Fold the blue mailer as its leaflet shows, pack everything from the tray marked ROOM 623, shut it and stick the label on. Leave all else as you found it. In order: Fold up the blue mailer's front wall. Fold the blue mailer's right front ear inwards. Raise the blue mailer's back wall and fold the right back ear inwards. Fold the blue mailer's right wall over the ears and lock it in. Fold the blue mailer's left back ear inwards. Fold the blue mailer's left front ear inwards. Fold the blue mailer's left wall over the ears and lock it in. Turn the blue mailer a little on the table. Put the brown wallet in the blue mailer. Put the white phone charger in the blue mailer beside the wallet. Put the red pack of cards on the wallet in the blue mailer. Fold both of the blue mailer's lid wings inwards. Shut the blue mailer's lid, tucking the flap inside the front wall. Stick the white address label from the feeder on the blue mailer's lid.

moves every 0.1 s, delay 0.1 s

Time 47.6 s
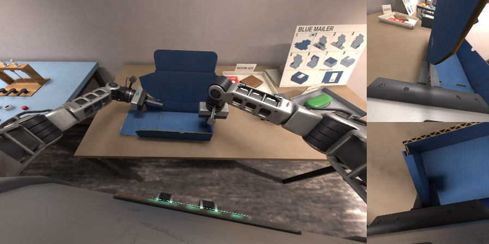C555 R530621331499600501400499506010e587563286 L476610353594532494494500400003e405570291 E509555

hold
R500512498 L482494502500500500538
R500511498 L465489503501500501500
R503509498 L462492501501500505500
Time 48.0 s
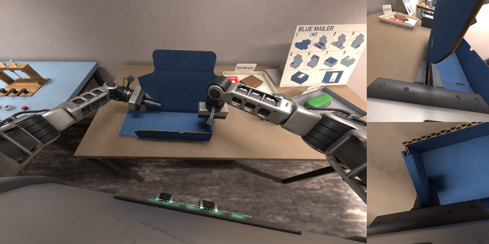C555 R530621331500600501400499506009e587563286 L469607353594533494494500400040e402568289 E509555

R503507498 L476501495500501510500
R503505498 L486507492501500513500
R503504498 L491510490501500514500e484485493
R502502498 L493512489501500515500
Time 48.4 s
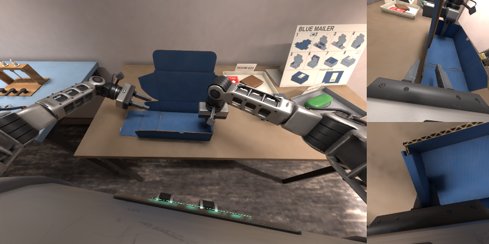C555 R530621331500600501400500506009e587563286 L461609350587550494493500400041e395562286 E509555

R501501498 L495511488501500516500
R501500499 L501507479501500516500
L508503472501500514500
L516502473505496511500
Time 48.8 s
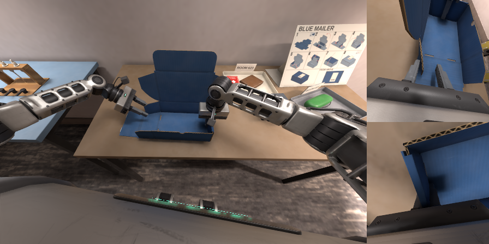C555 R530621330500600501400500505009e588563286 L462612340571570497495502400041e388556282 E509555

L522503478509492508500
L526504484511490507500
L529503492512489506500
L529502500513490505500
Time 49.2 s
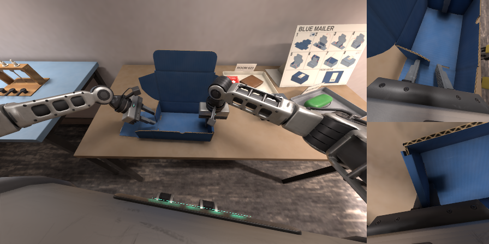C555 R530621330500600500400500507009e587563286 L472614334563576518508517402041e385553279 E509555

L528502505513491505500
L529501515511492504500
L528499522508494503500
L515482514500499504500
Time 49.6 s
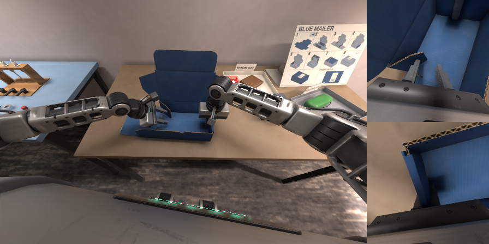C555 R530621330500600500400500507009e587563286 L485613340555575536517533407040e392561284 E509555

L499463497493505506500
L485460483489508508500
L476469475488508508500
L467483469488507506500
